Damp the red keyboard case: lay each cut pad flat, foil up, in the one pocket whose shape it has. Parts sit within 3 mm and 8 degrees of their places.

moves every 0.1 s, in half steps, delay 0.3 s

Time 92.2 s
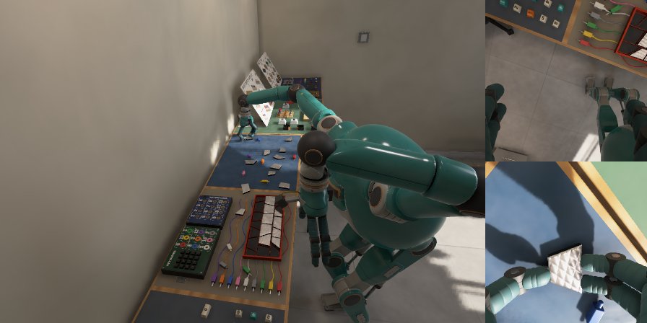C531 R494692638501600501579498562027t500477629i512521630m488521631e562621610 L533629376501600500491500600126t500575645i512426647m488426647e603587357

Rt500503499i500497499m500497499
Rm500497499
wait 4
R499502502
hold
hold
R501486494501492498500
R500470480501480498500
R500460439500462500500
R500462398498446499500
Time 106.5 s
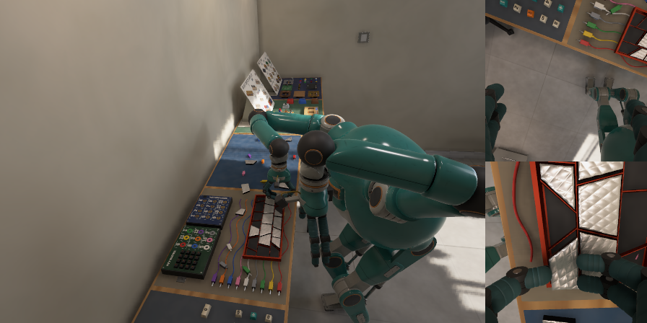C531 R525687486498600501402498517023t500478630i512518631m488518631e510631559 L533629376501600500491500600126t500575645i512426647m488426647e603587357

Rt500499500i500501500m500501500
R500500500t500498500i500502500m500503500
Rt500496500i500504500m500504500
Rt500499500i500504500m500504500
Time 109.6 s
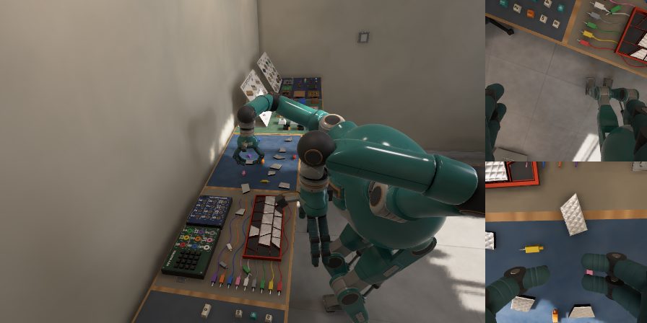C531 R496666523498600500402498518029t500476630i512522631m488522631e530621588 L533629376501600499492501600126t500575645i512426647m488426647e603587356

B492530487
B491533485
B490535484
B490536483
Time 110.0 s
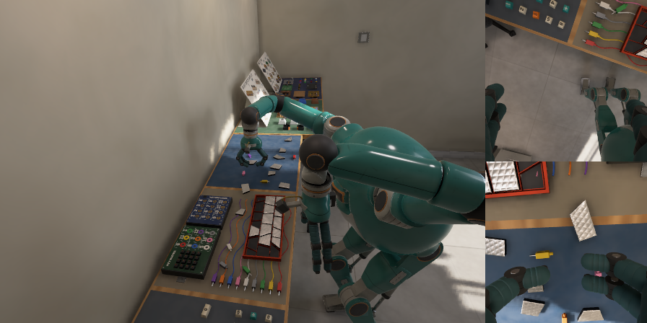C531 R501666517498600500402498520029t500476630i512522631m488522631e538621581 L533629369501600499494501600126t500575645i512426647m488426647e603587346

B490536483
B490535483
B491533484
B492530486
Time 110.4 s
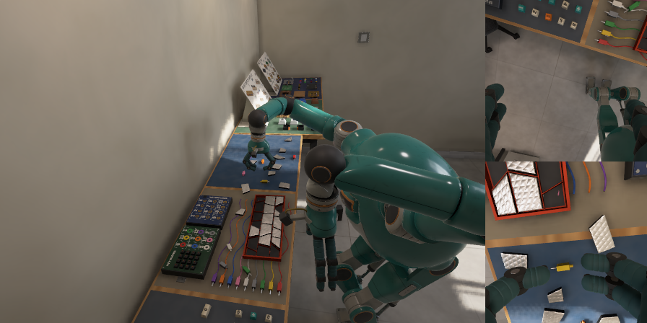C531 R509666508498600500403498525029t500476630i512522631m488522631e548621570 L534629358501600499499501600126t500575645i512426647m488426647e602587332

B493526488
B494522490
B495517492
B497511495
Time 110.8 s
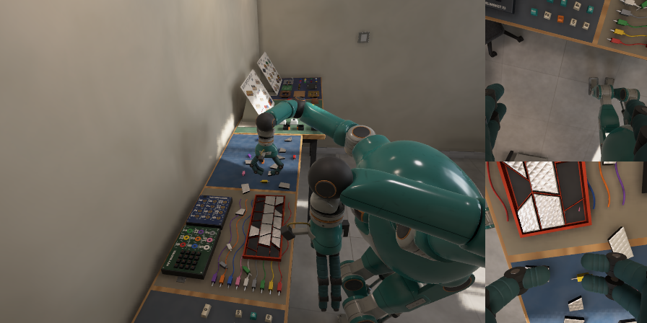C531 R515666499498600501405498530029t500476630i512522631m488522631e557621560 L533629348501600500504500600126t500575645i512426647m488426647e600587320

hold
hold
hold
hold
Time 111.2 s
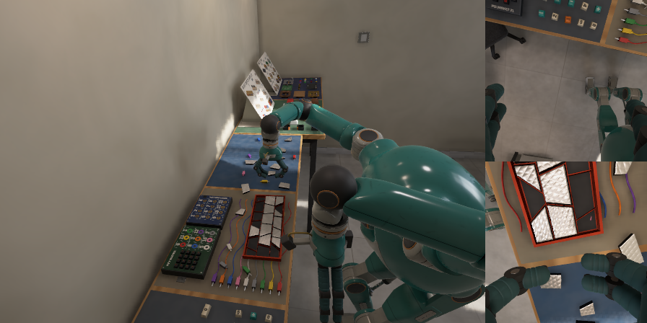C531 R518666494498600501405498532029t500476630i512522631m488522631e560621555 L533629344500600500506500600126t500575645i512426647m488426647e600587315

hold
hold
hold
R504502517t500499500i500502500m500501500
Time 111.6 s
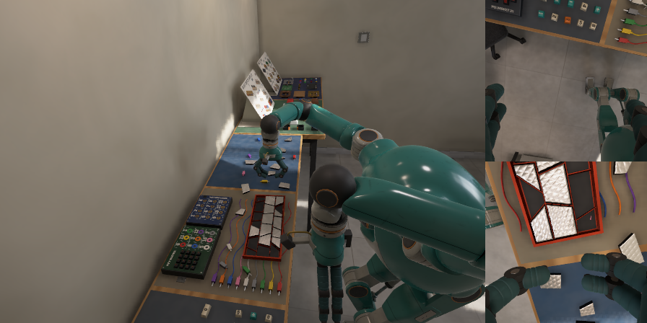C531 R518666495498600501405498532029t500476630i512522631m488522631e560621556 L533629344500600500506500600126t500575645i512426647m488426647e600587315

R507504540500496500500m500502500
R513510575500486500500
R519514604500478500500
R521516618500468500500
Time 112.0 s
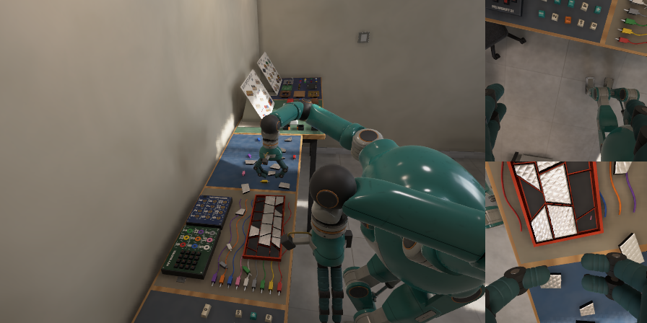C531 R518666497498600501405498531030t500476630i512523631m488523631e563621558 L533629344501600500506500600126t500575645i512426647m488426647e600587315

R522516621500460500500
R522518621501456498500
R521520618501454498500
R519520617500452500500
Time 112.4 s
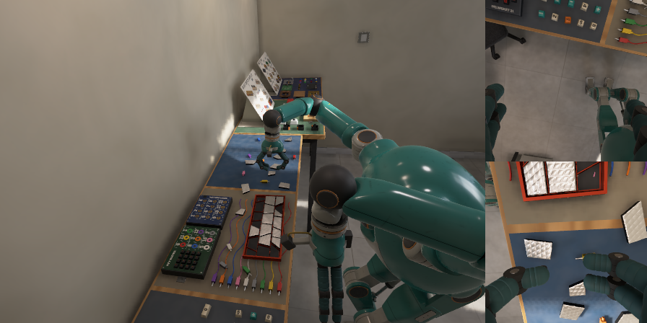C531 R522669519498600500401498513032t500475630i512524631m488524631e583620568 L533629344500600500506500600126t500575645i512426647m488426647e600587315

R519522617500448500500
R522524616500446500500
R521528613500444500500
R520534611500442500500
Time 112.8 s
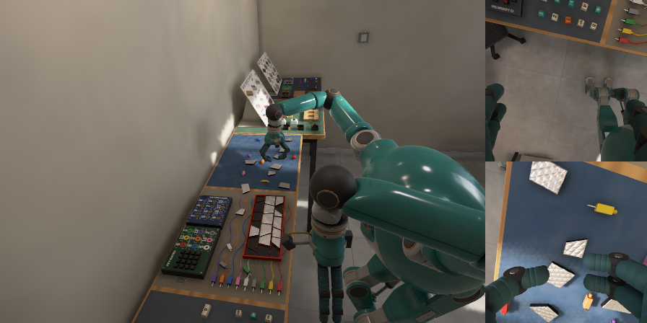C531 R526674545498600499402498479032t500475630i512524631m488524631e600616571 L533629344500600500506500600126t500575645i512426647m488426647e600587315

R518542601500442500500
R513540571502458501500
R507534535503476499500
R502518512503488499500
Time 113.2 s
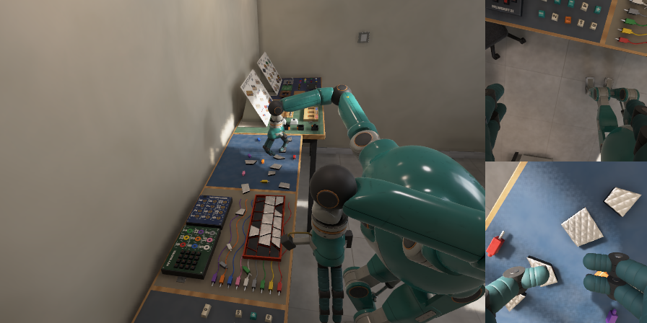C531 R531681569498600498419497441032t500475630i512524631m488524631e606613571 L533629344500600500506500600126t500575645i512426647m488426647e600587315

R501506503500496500500
R500500500
hold
hold
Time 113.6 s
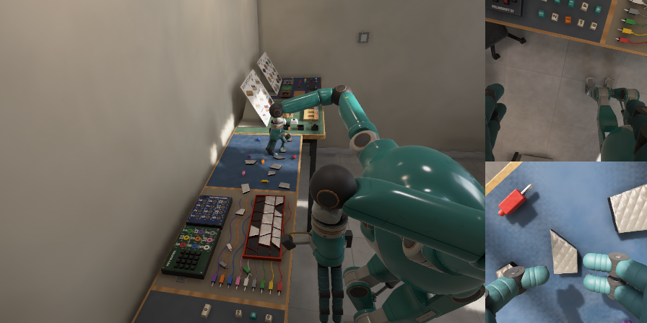C531 R532686577499600499430498429032t500475630i512524631m488524631e606614571 L533629344501600500506500600126t500575645i512426647m488426647e600587315

hold
R499500497
hold
hold
hold
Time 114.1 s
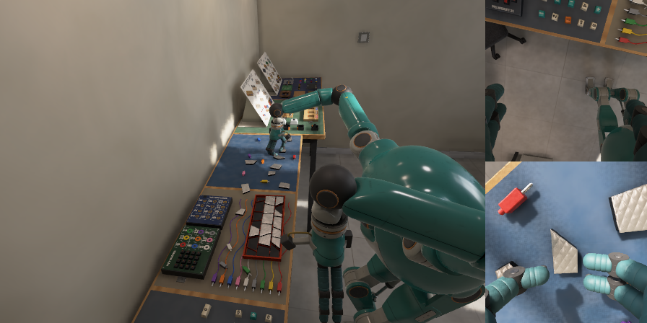C531 R532686577499600498430498429032t500475630i512524631m488524631e606614571 L533629344501600500506500600126t500575645i512426647m488426647e600587315

R497512501
R497524503500502500500
R499528502
R502524501
R500516500
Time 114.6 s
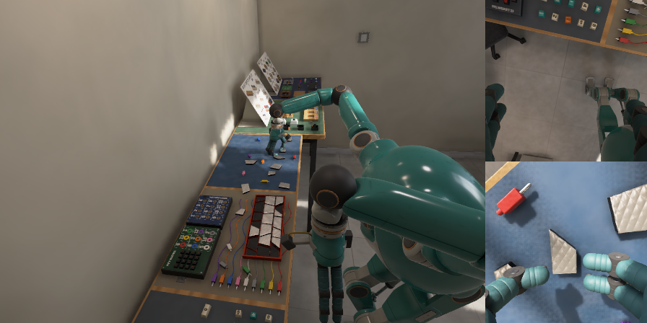C531 R531688577499600498430498429032t500475630i512524631m488524631e605614571 L533629344500600500506500600126t500575645i512426647m488426647e600587315

R500506500
hold
Rt500505500i500495500m500495500
Rt500506500i500494500
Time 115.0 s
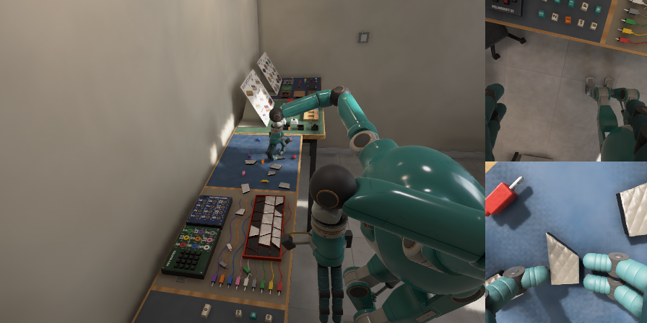C531 R531692577499600498429498429032t500475630i512524631m488524631e604615571 L533629344500600500506500600126t500575645i512426647m488426647e600587315

Rm500495500
Rt500498499i500497499
Rt500500498m500498498
Rt500502498i500497498m500497498
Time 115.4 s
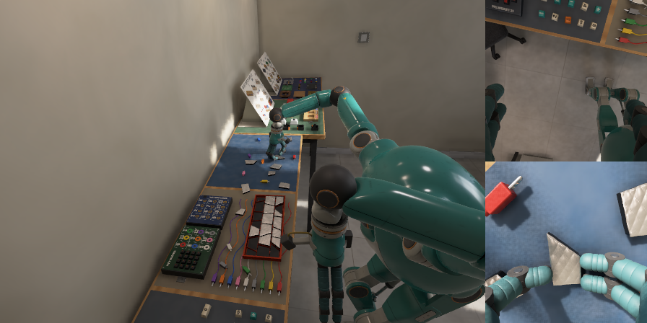C531 R531692577498600498429498429025t500478630i512520631m488520631e604615571 L533629344500600500506500600126t500575645i512426647m488426647e600587315

hold
Rt500503499i500497499
Rm500498500
Rt500503499
hold
Rt500504498m500497499
Ri500497499
hold
R499502502
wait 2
R500486496500492500500
R499470482500482500500
R494460443500462500500
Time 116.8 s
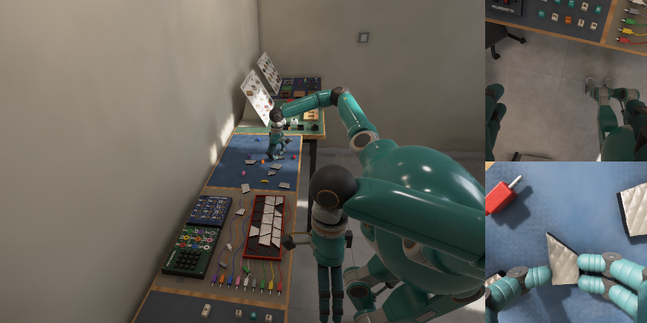C531 R531692577498600498429498429023t500478629i512518630m488519630e604615571 L533629344500600500506500600126t500575645i512426647m488426647e600587315

R487460403500442500500
R484468380500438500500
R485478372498442499500
R484486369498446499500
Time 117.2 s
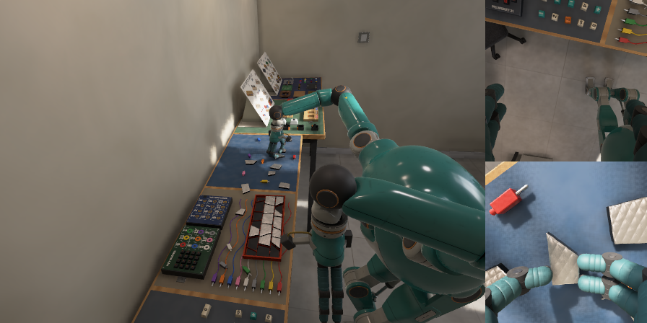C531 R531686569499600498445498416023t500478629i512518631m488519630e604614571 L533629344500600499506501600126t500575645i512426647m488426647e600587315

R484490369498450499500e437520495
R484492369500454500500e424520489
R483492367500454500500
R485498367498454499500
